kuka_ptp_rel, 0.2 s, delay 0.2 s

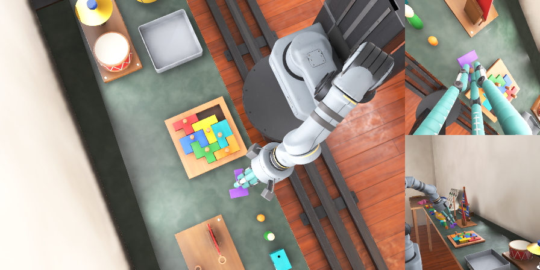R joints -90 62 -1 118 -28 44 111, 429 289 92, 48 5 -87, 87 8 49, 16. Torso joints 506. Camera 555 321 1338, -6 -17 -98, -92 40 -1

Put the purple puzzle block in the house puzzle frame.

PTP_REL {A1 13.20, A2 -3.54, A3 -6.87, A4 5.94, A5 13.99, A6 4.14, A7 -31.06}
GRIP(0.0)
